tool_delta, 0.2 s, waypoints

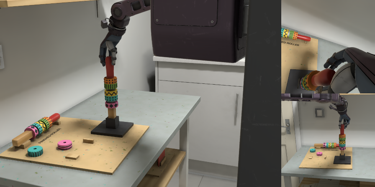R -123 262 1275, 8 97 -21, -63 21 75, 40, tips 13 13 104, 20 65 105, 5 66 105, -8 34 55, -18 33 50. Base. Camera 541, -1 29 96, 100 2 0

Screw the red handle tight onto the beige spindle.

R500500500501484457497t500504500i500497500m500497500r500500500l500500499 B500500500
